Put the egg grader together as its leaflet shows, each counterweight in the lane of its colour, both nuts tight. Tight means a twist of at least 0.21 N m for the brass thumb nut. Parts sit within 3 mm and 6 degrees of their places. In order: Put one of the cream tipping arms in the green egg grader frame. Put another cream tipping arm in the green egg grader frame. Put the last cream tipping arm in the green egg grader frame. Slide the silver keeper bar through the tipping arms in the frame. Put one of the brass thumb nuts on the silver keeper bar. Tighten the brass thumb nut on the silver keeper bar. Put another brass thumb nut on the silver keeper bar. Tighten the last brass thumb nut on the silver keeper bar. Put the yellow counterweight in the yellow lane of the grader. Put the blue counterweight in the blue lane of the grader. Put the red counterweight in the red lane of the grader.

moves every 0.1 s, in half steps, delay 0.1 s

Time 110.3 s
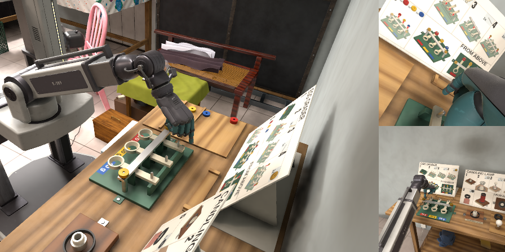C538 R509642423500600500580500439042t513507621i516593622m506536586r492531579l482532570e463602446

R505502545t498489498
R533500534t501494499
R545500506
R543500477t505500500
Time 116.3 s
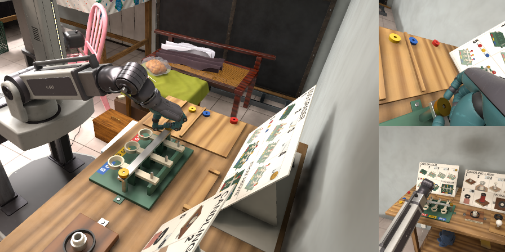C538 R502647432500600500597500523012t517526604i517570605m506536586r492531579l482532570e456606435

Ri501495500
Rt500502500i500495499
Rt500502500i499500500
Rt500503500i500501500
Rt500501499i501496498r500500499
Rt500508497i502488495m500499497r500499496l501499498
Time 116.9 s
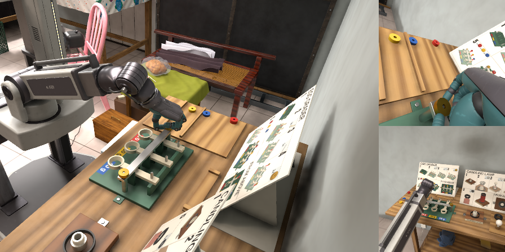C538 R502647432500600500597500522008t518529604i518567605m506536586r492531579l482532570e456606435

Rt501514493i503482490m500498496l501499496
R499500498500504500500t502516492i504481489m500498496r500499496
R499500498502530499500t502518492i504481489m500498496r500499496l502499496
R497500499502558499500m500498496r500499496l501500496
R496500500500572500500m500499496r500499496l501500496
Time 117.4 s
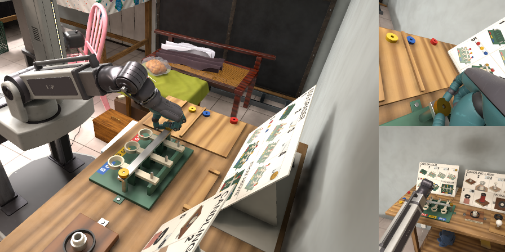C538 R502647433500600500600500509005t517529604i518565605m506534581r492530574l483531565e454606439

R496500500499576498500m500499496r500499496l501499496
R496500500499576498500m501499496r500499496l501500496
R496500500499576498500m501499496r500499496
R496502500500578500500t506518491m500499496r500499496l500500498
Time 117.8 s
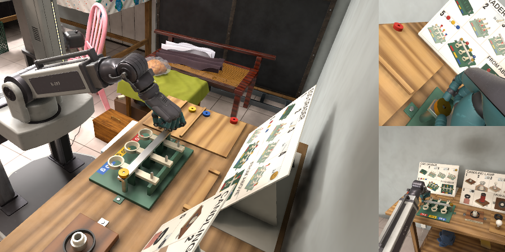C538 R502647433500600500590501457004t513530604i519566605m507532576r492529570l484531560e454607452

R494502500500578500500t508518491m500499496r500499496l500500498
R494502502497578499500
R494502502497574499500m500500497r500500497
R494500502500550500500
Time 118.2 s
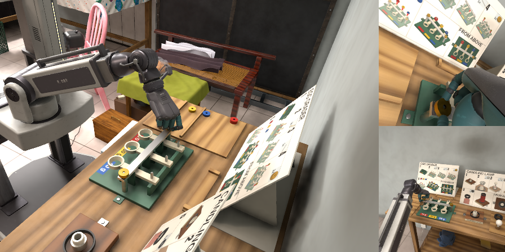C538 R502647433500600500556500417003t510530604i519566605m507531572r492528566l484531557e462606461

R494500500500522500500
Rt514518491m500501499r500501498
hold
R493502498499508498500
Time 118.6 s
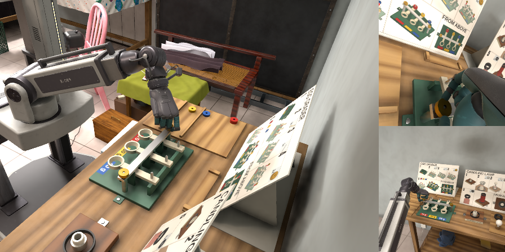C538 R502647434499600500544500410004t509531604i520566605m507532570r492528565l483531557e464606462

R492502501499534498500
R493502505500562500500t515518490r499500498
R504502509500576500500
R508502510500578500500
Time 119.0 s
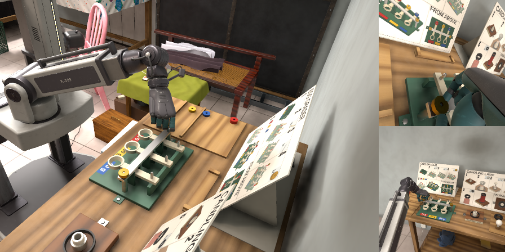C538 R500647433500600500517500402003t513531604i518566605m507533570r492528565l483531556e471606465

R514500508500578500500t506516492
R517500506500572500500
R519498503498546501500
R516500502499518503500
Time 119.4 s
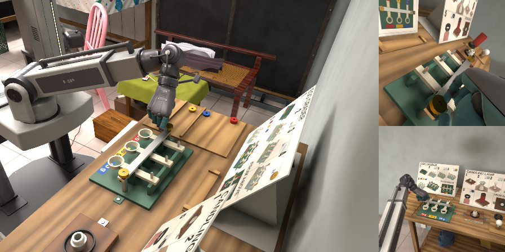C538 R500647434501600500466501406000t509535603i518563604m507533570r492528565l483531556e483605466

R514500503
hold
Rt508509495i503487493
R513500501t503503499i501495498r500500499
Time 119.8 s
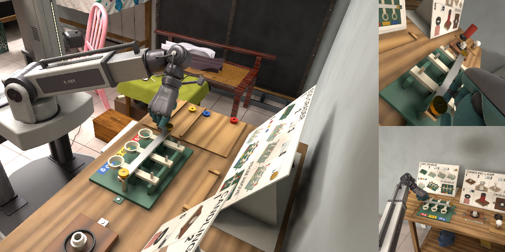C538 R500647434500600500462500407000t508536603i518564605m507533570r492528565l483531556e484605466

R513500499t500499500i499500500r500500501l501500500
R512500498i499500499r499500500l499500500
R510500498501494502500t501498501r500500499l499500500
R505502496501468502500t501498500i500499499r500500499l500500501
